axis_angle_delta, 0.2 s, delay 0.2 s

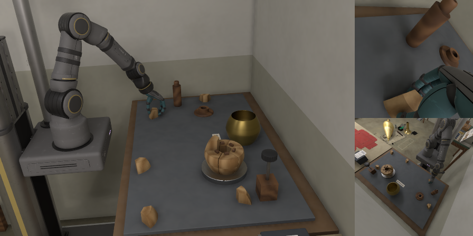R 360 250 33, -21 -3 -98, 96 19 -21, 29, tips 13 17 105, 18 58 106, 3 59 106. Base. Camera 415 -1100 694, 3 89 -46, 100 -6 -5

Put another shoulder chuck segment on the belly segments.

position: 0.7 -1.6 4.7; rotation: 0.06 -0.04 1.00 1.1; gripper: 1.4; thumb: 0.1 1.5 -0.3; index: -0.1 -0.9 -0.2; middle: 0.0 -0.4 -0.1
base: 0.0 0.0 0.0
